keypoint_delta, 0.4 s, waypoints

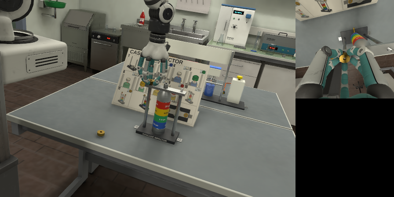R 54 297 903, 0 100 0, 10 0 -100, 30, tips 0 -23 147, 22 -7 146, 14 19 146, -14 19 146, -22 -7 146. Base. Camera 522, 5 38 92, 99 -14 0

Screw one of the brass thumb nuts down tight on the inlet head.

R500499500510501476491501526t500514493i483506491m489485491r511486491l517506491 B500499500
